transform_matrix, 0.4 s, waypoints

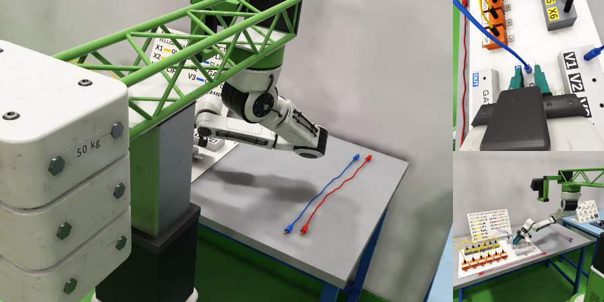R 552 399 913, 0 72 -69, 100 -1 -1, 26. Base. Camera -712 -486 1813, 76 39 -53, 50 -86 8
matrix: 0.016 1.000 0.002 0.552 0.693 -0.013 0.721 0.399 0.721 -0.011 -0.693 0.913; gripper: 0.026
base: 0.000 0.000 0.000

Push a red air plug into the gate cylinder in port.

matrix: 0.018 1.000 0.003 0.553 0.688 -0.014 0.726 0.286 0.726 -0.011 -0.688 1.020
